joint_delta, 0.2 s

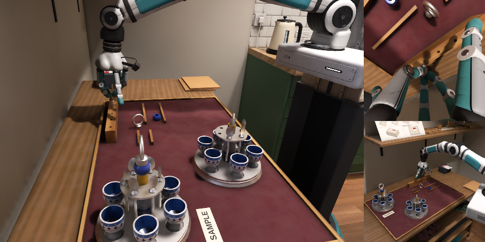R joints 20 68 45 1 61 -5, 772 -258 109, 10 -3 -99, 96 -26 10, 6, tips 0 -10 147, 109 -35 133, 8 10 147, -7 8 147, -109 -35 133. Torso joints 741. Base. Camera 937 601 431, -42 -79 -45, -89 45 4

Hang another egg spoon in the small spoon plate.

R500500500500500500494t500500499i503499497m496495500r502498500l496498496 B500500500
